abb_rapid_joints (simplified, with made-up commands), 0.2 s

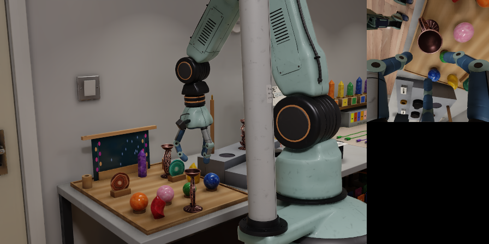R joints -8 6 133 -7 37 20, 330 31 161, 0 -7 -100, 99 -11 1, 60, tips 0 -38 147, 33 19 146, -33 19 146. Torso joints 319. Base. Camera -537 757 469, 78 -60 -18, -62 -79 -2
MoveAbsJ [-8.1,6.4,133.3,-7.2,36.9,20.4], v10, fine, tool0;
g_MoveTo 60.4;
Set_thumb [0.0,-38.3,146.7];
Set_index [33.0,19.4,146.1];
Set_middle [-32.7,19.3,146.1];
Set_torso [318.6];
Set_base [0.0,0.0,0.0];

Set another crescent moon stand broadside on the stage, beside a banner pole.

MoveAbsJ [-12.0,6.5,134.6,-6.8,35.5,22.3], v150, fine, tool0;
Set_thumb [0.0,-37.7,147.1];
Set_index [33.3,19.5,146.2];
Set_middle [-33.0,19.5,146.2];
Set_base [0.0,-0.3,0.0];
